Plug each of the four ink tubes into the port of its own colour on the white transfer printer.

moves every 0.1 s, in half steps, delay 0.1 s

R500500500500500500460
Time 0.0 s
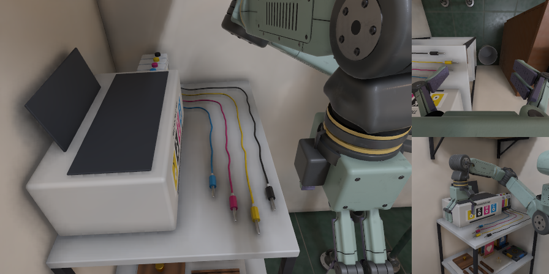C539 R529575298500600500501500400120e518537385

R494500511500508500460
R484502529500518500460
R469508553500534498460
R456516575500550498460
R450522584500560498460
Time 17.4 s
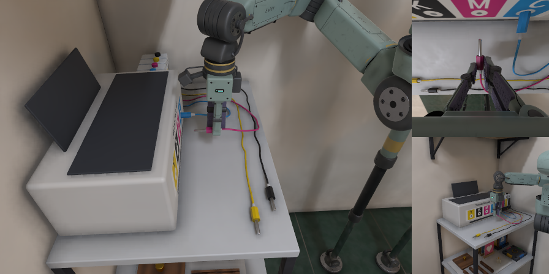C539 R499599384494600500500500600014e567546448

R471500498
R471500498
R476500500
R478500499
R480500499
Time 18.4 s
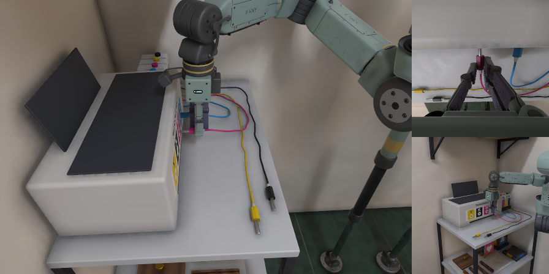C539 R489599384495600500500500600014e559546444

R490500501
R482500501
R476500500
R474500500
R472500500
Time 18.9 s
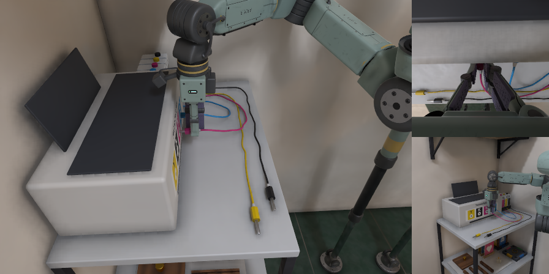C539 R486599384495600500500500600014e557547443

R472500500
R467500499
R471500498
R478500499
R482500499499500506500
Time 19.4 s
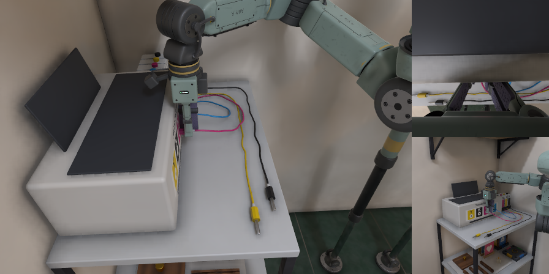C539 R482599384497600500500500600014e553547441

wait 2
R492500499
R502500500
R504500499
R504500499
hold
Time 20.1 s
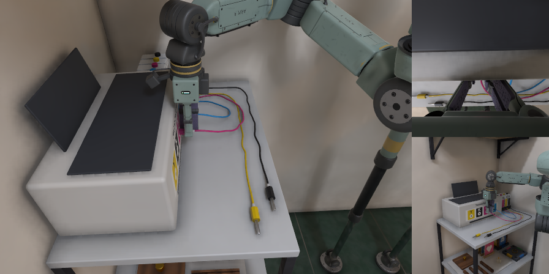C539 R483599384495600500500500600014e554547442

hold
R500500500500500500500
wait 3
R502500500500500500518
hold
hold
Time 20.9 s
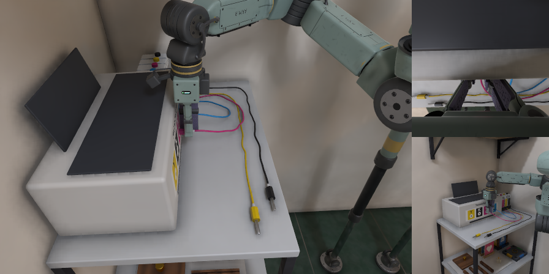C539 R483599384494600500500500600016e555547442

hold
hold
hold
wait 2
R516484496
R534468487500494500500
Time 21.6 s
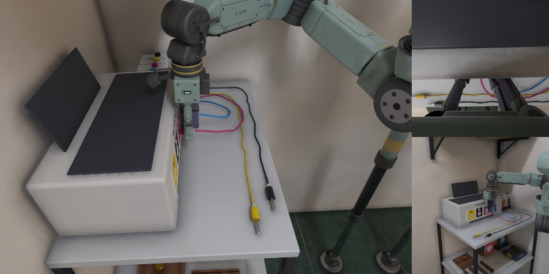C539 R483599384494600500500500600032e555547442

R551464472500472500500
R563468458500448498500
R564480452500438498500
R563488450500434498500
R561496449500434498500
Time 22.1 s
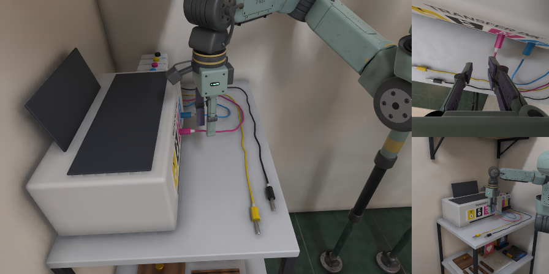C539 R498591374494600498464500593032e558545444

R559502449498434498500
R557506449498436500500
R555510449500436500500
R553514450500436498500
R551518450500436498500
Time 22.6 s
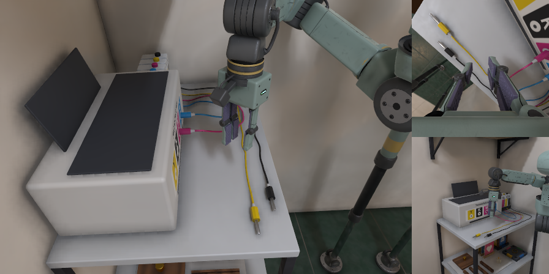C539 R512592362496600495420499560032e555550443

R548524455500436498500
R546530457500438498500
R536534466498450498500
R525532476498464500500
R514528486500480500500
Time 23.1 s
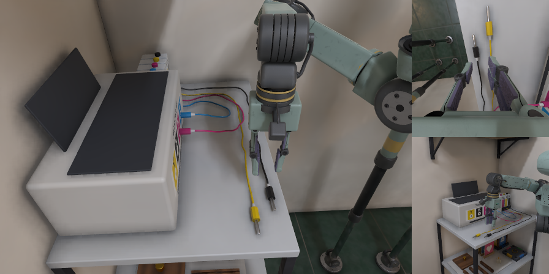C539 R525600349500600494400500505032e544559439

R507522493
R502514498
R500504500
hold
hold
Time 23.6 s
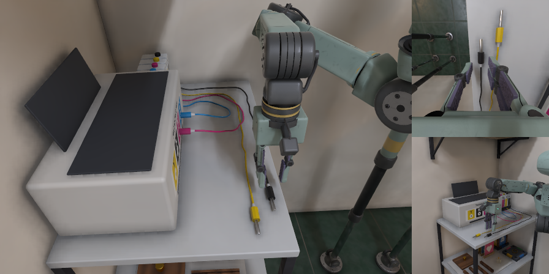C539 R526604348500600494400500499032e543560439

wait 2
R498518500500496500500
R496534501500494500491
R498538500500494500500
R500532500
R500522500
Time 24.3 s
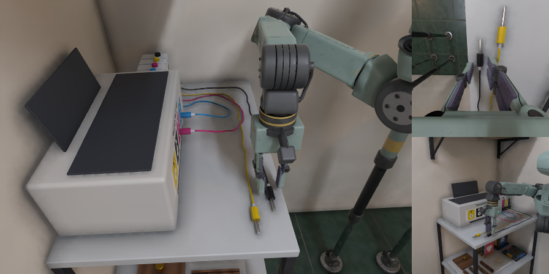C539 R526609348501600494400501496025e543563439

R500514500e498516502
R500506500
hold
hold
R500500500500500500476
hold
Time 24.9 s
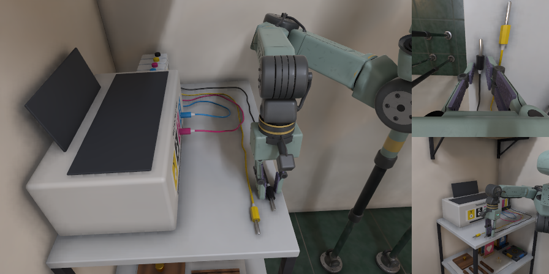C539 R526613348501600494400500496023e543566439

hold
hold
hold
hold
hold
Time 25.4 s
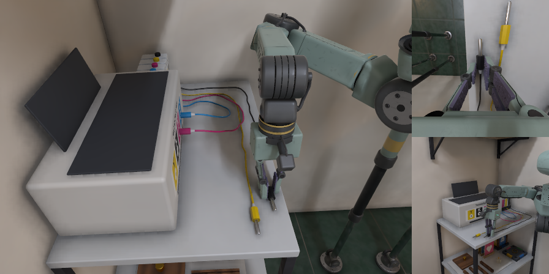C539 R526613348501600494400500496014e543566439

hold
R498482502500506500500
R493464505500516500500
R486458512500536500500
R481462519500554500500
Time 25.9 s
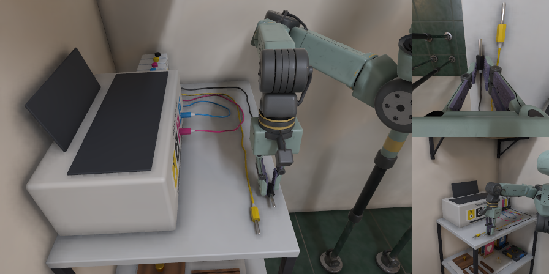C539 R525608349500600494400500504014e544562440

R475466524500562500500
R471474524500562500500
R471480524500562502500
R469484525500564502500
R469486525500562502500
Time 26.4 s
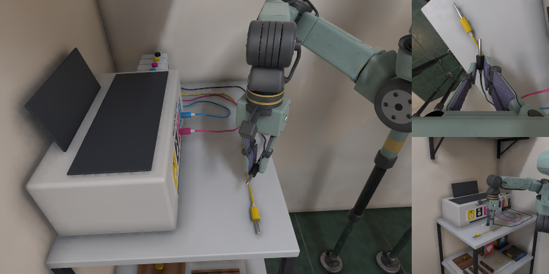C539 R518601355497600495416500554014e550554442

R468490527500562500500
R466492527500562500500
R465494525500564500500
R463496526500564502500
R463500526500562502500
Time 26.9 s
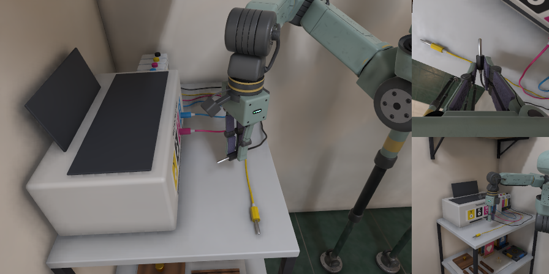C539 R509598362495600497460500591014e555546442

R468502519500552502500e503488495
R472502514500538502500e492508497
R477504509500520500500e484522500
R481506505e482526501
R488506502e488518500
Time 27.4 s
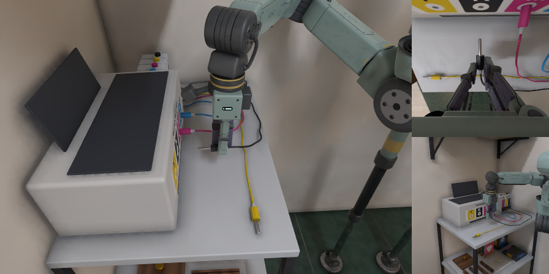C539 R501599367494600500500500600014e554546442

hold
hold
hold
hold
R488500500
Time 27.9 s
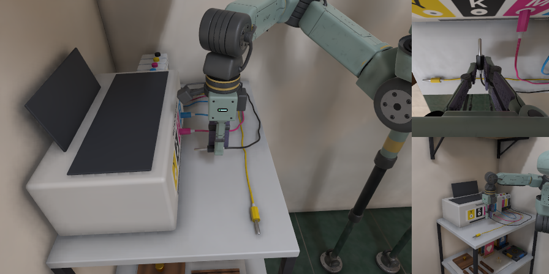C539 R500599367494600500500500600014e553547442

R475500498
R469500498
R471500498
R474498500
R478500499
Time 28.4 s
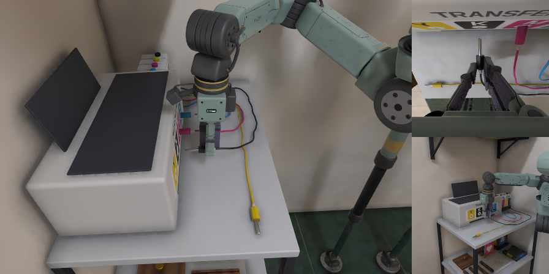C539 R494599367494600500500500600014e550547440

R480500499
R484500498
hold
hold
R500498500
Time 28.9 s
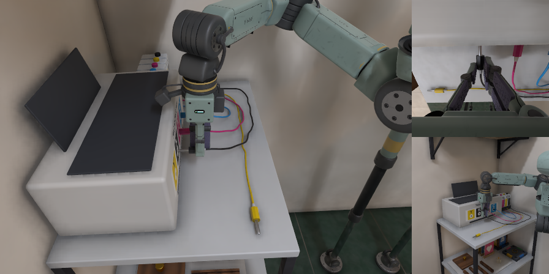C539 R489599367494600500500500600014e548548438

hold
R498498500
R490498499
R482500499
R478500499
R473500498
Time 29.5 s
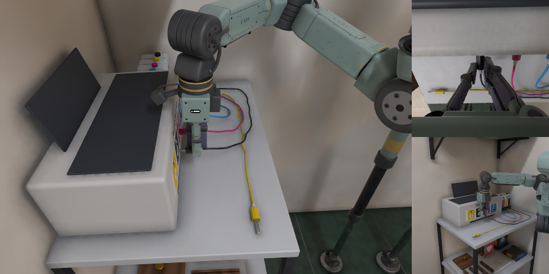C539 R487599367494600500500500600014e546548437

R471500498
R471500498
R467500499499500506500
R469500498
R478498499
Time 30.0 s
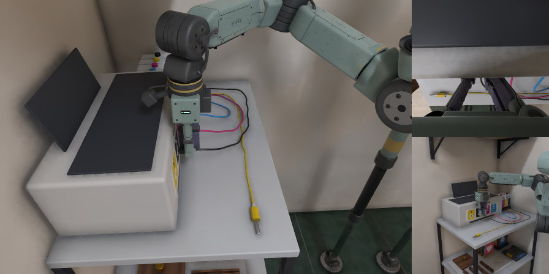C539 R483599366496600500500500600014e543548435

hold
hold
R494498499
R502500500
R504498499
hold
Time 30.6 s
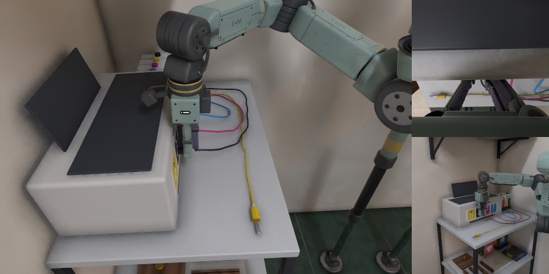C539 R483600366494600500500500600014e544548435

hold
R500500500
hold
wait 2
R502500500500500500518
hold
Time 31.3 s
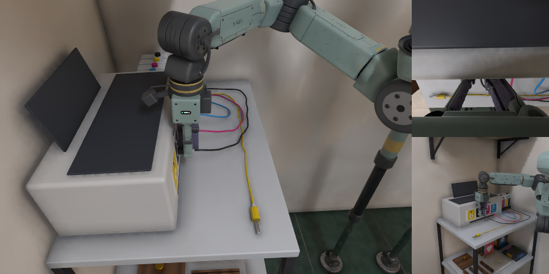C539 R483600366493600500500500600014e544548436

hold
hold
hold
hold
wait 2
R516482496
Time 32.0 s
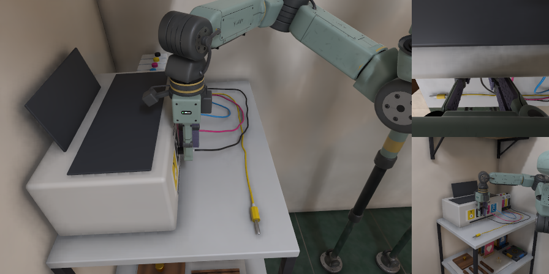C539 R483600366493600500500500600032e544548436

R531464487500494500500
R543462476500472500500
R551470464500448498500
R551482460500438498500
R548488457500436498500
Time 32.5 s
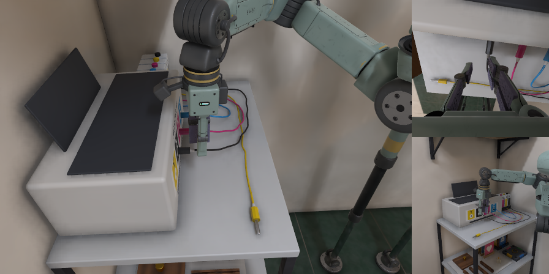C539 R492592362493600499481500598032e546546436

R546496455500436498500
R542502455500436500500
R542506455500436500500
R540510458500438498500
R538514458500438498500
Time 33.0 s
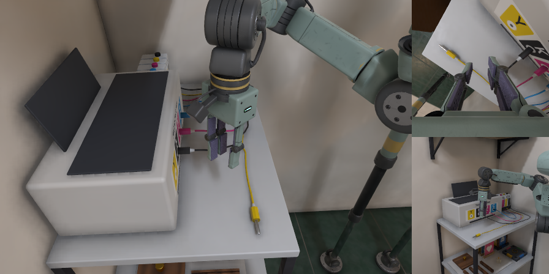C539 R505592348496600495424500565032e539551433

R536518458500438500500
R535524461500438500500e466534477
R535530463500438498500
R526532472500450498500
R519532479500464500500
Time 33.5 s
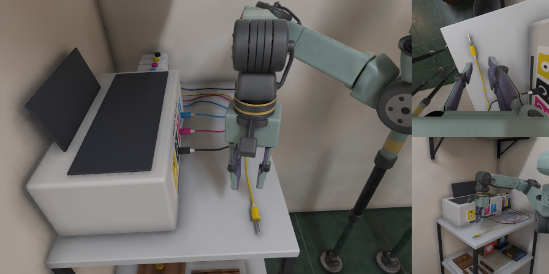C539 R514598338500600494401500513032e531559427

R510528488500482500500
R503522493
R500512498
R500504500
hold
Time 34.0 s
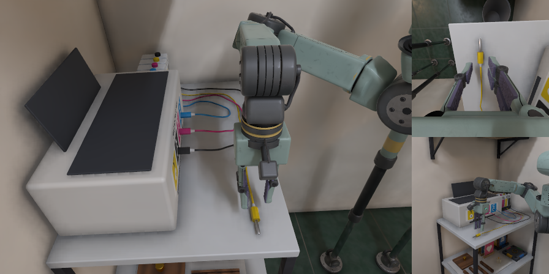C539 R516604335500600494400500501032e530562426

hold
hold
R498516498500492500500
R498534498500484500492
R498540498500488500500
R500534500
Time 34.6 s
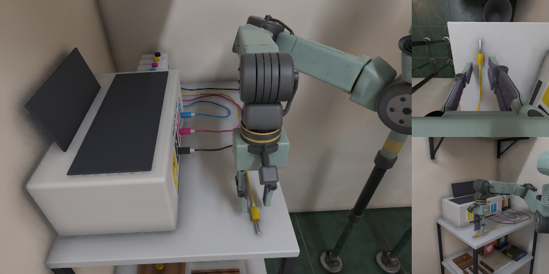C539 R516608335501600494400500495029e529565426

R500522500
R500512500
R500506500
hold
hold
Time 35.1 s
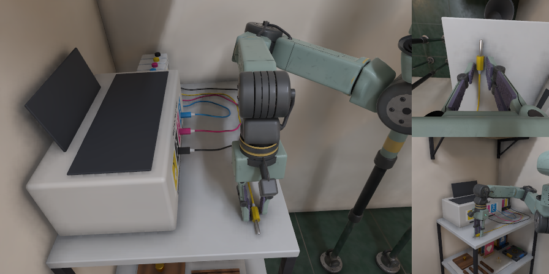C539 R516613335501600494400500494024e529567427

R500500500500500500476
hold
hold
hold
hold
hold
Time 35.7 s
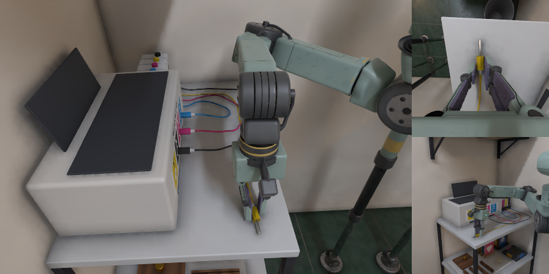C539 R516613335501600494400500494015e529567427

hold
hold
R498482502500506500500
R497464505500514500500
R493458509500534500500
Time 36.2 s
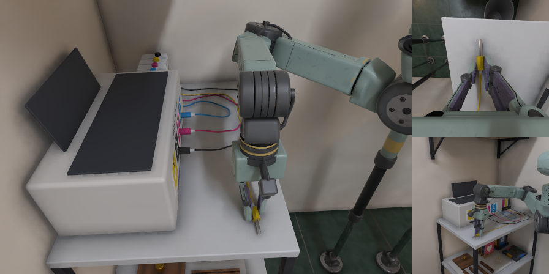C539 R516610335500600494400500497014e530565427

R490460514500554500500
R488466516500562500500
R485472518500564502500
R485480518500564502500
R485484520500564500500e518476512
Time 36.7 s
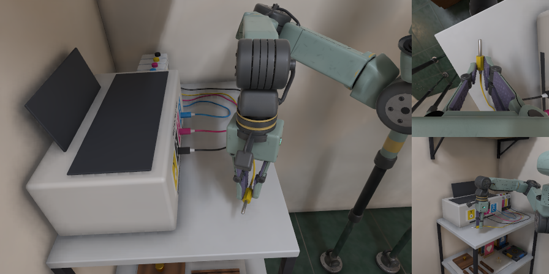C539 R512601339497600495411499546014e535555430

R483488521498564500500
R481490519500562500500
R481492519500562500500
R481494519500564500500
R479498521500564502500
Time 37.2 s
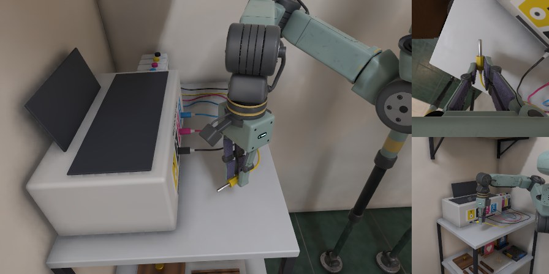C539 R508598345494600497453500588014e540548432

R477498520500562502500
R478500513500552500500
R479504511500538500500
R481506507500522500500
R482506505
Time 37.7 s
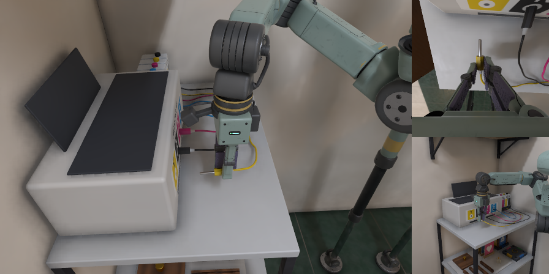C539 R502599349494600500498500600014e542543431

R490504501500502502500
hold
R500500500
hold
hold
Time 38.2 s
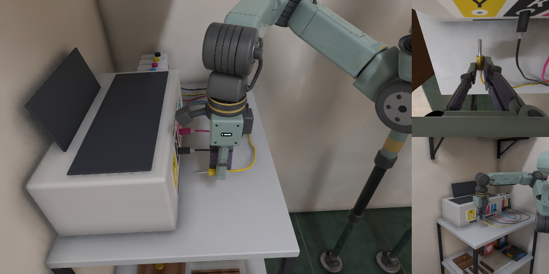C539 R500599349493600500500500600014e542543431

R488500500498500498500
R476500500
R470500500
R471500498
R473500498500500500500
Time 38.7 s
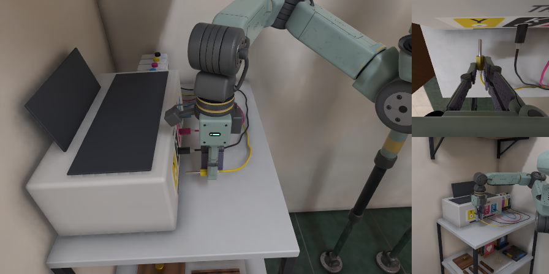C539 R495599349494600499500501600014e540544430

R476500500
R480500499
R484500498
R490500499
hold
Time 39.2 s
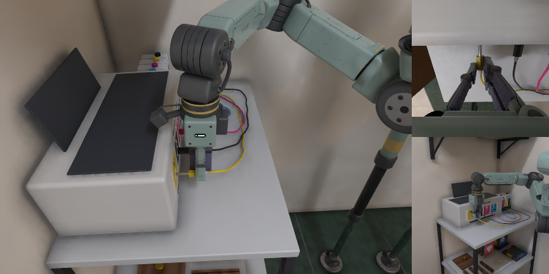C539 R489599349494600499500500600014e537544428

hold
hold
R492498499
R482498499
R476500500
R474500500
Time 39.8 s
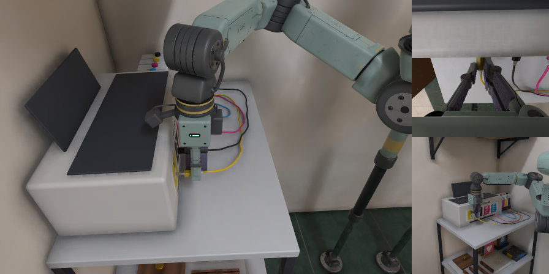C539 R487599349495600500500500600014e536545427

R473500498
R471500498
R467500499
R471500498
R478500499
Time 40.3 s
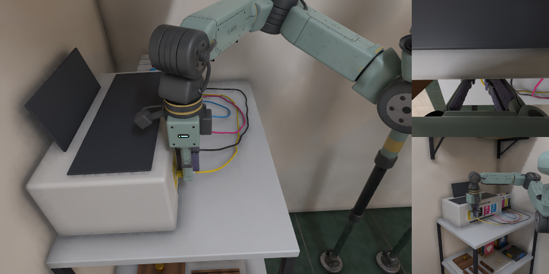C539 R483599349496600500500500600014e534545425

hold
hold
R494500499
R502500500
R504500499
R504500499
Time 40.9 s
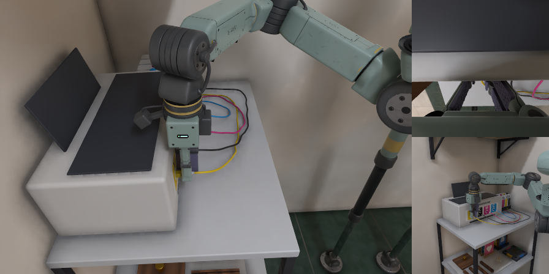C539 R483599349494600500500500600014e535545426

hold
hold
R500500500
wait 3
R502500500500500500518
hold
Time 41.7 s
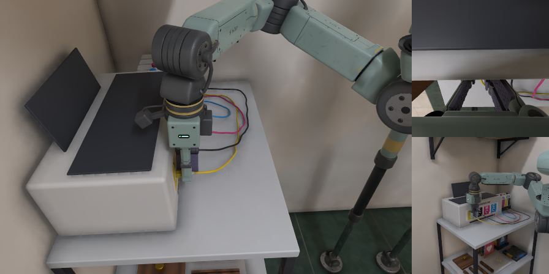C539 R483599349494600499500501600015e535545426

hold
hold
hold
hold
R502494500
R510482501
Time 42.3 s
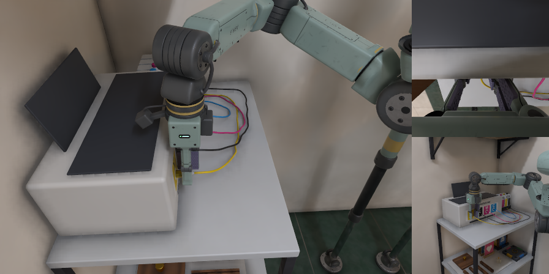C539 R483599349494600499500501600032e535545426

R520464501500500500538
R533448501
R543438502
R551438501
R553444502
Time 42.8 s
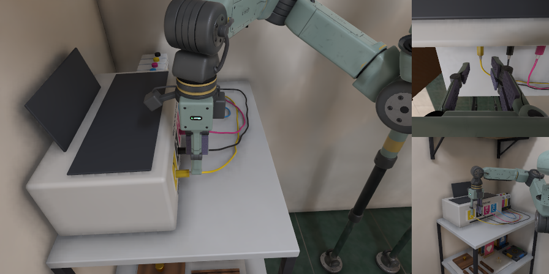C539 R491587349493600499500501600053e541538427

R545458502
R533472501
R522484499
R512490500
hold
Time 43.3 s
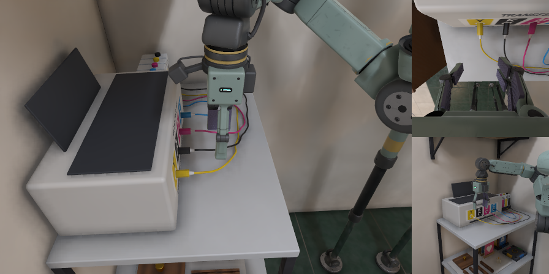C539 R501578349493600499500501600070e545534429

hold
R500502500
hold
hold
hold
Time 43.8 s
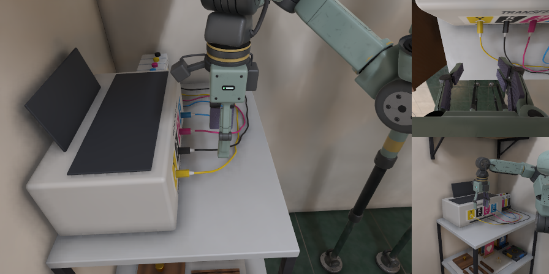C539 R501578349494600499500501600070e545534429

hold
hold
hold
hold
hold
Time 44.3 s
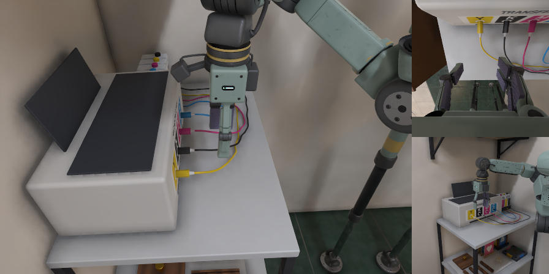C539 R501578349494600499500501600070e545534429

done
